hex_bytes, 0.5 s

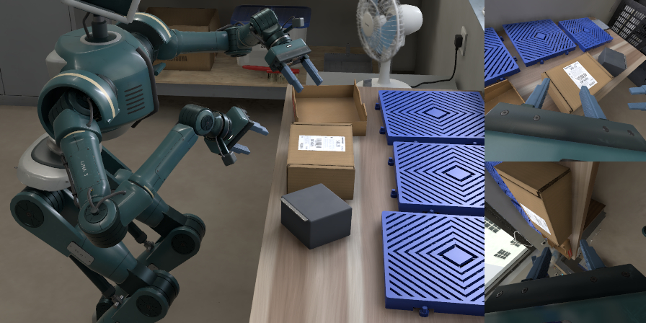R 15 826 1545, 60 56 57, -66 75 -4, 56. L 157 757 1722, 52 57 -64, -77 0 -64, 58. Base. Camera 948, -1 50 87, 100 2 0

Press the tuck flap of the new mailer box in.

81579C6CB8008008004647DC7DF73780080080046A800800800
